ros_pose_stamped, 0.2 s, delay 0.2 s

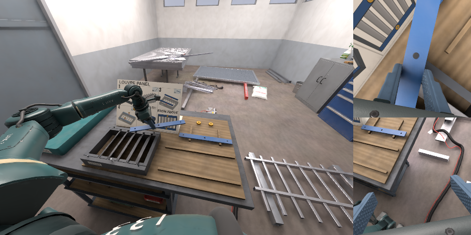R 348 -391 289, 53 48 -70, 64 -77 -5, 110. L 526 303 120, 15 -25 -96, -85 -53 0, 31. Base. Camera 112 28 539, 75 26 -61, 32 -95 0
right_pose: {position: {x: 0.3482, y: -0.3912, z: 0.2885}, orientation: {x: -0.871, y: -0.305, z: -0.356, w: 0.151}}
right_gripper: {position: 0.1100}
left_pose: {position: {x: 0.5262, y: 0.3028, z: 0.1197}, orientation: {x: 0.865, y: -0.479, z: 0.128, w: 0.073}}
left_gripper: {position: 0.0311}
base: {forward: 0.0000, left: 0.0000, turn_left: 0.000}

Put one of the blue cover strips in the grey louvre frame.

right_pose: {position: {x: 0.3480, y: -0.3912, z: 0.2886}, orientation: {x: -0.871, y: -0.305, z: -0.356, w: 0.151}}
left_pose: {position: {x: 0.4947, y: 0.3851, z: 0.1313}, orientation: {x: 0.806, y: -0.572, z: 0.122, w: 0.088}}
left_gripper: {position: 0.0008}
